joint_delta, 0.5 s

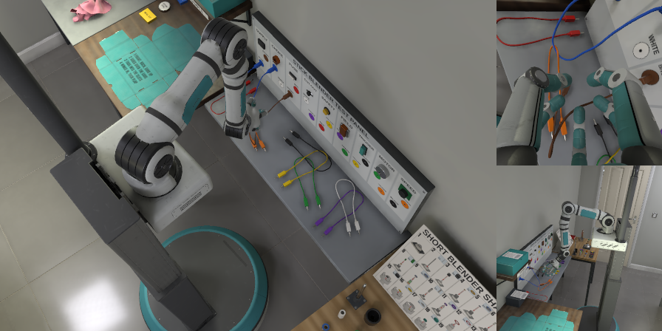R joints -13 71 116 -19 -51 105, 532 177 134, 57 40 -72, 36 -91 -22, 44, tips 0 -30 147, 29 -9 147, 17 24 146, -17 24 146, -28 -10 146. Torso joints 956. Base. Camera -69 -649 1692, 25 38 -89, 75 -66 -7

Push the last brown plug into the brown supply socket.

R502608387477518501499t500501500i500500500m501500500r500500500l500500501 B500500500
